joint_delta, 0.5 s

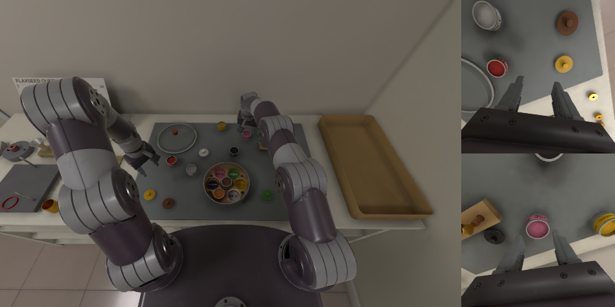R joints -11 68 13 36 -7 52 30, 663 -87 83, 20 -5 -98, 26 96 0, 52. L joints 24 29 14 109 0 28 30, 401 337 132, 0 0 -100, -81 59 0, 53. Torso joints 725. Base. Head 0 55. Camera 15 1 790, 57 0 -82, 0 -100 0

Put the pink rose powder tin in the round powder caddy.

R497522505494497483509516 L500501500499500501501500 B500500500
